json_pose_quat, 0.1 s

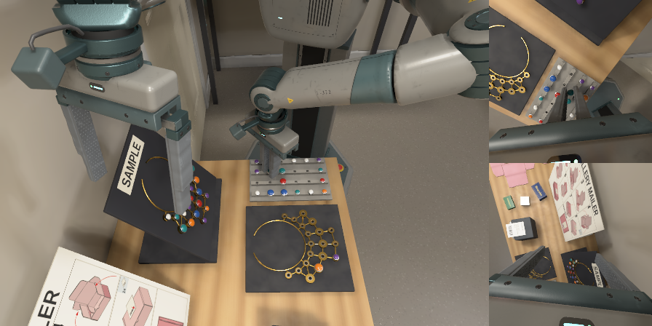R 808 -31 352, 25 0 -97, 0 -100 0, 128. L 498 44 37, 0 0 -100, -43 -90 0, 16. Base. Camera 961 211 697, -55 -28 -79, -40 91 -5
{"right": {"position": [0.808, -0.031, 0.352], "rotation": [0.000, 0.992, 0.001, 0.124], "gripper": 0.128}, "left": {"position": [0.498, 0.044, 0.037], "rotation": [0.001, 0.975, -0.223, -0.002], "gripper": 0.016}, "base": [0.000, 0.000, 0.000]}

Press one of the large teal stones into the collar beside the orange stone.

{"right": {"position": [0.809, -0.031, 0.352], "rotation": [0.001, 0.992, 0.001, 0.124]}, "left": {"position": [0.537, 0.074, 0.043], "rotation": [0.000, 0.975, -0.222, -0.001], "gripper": 0.000}}
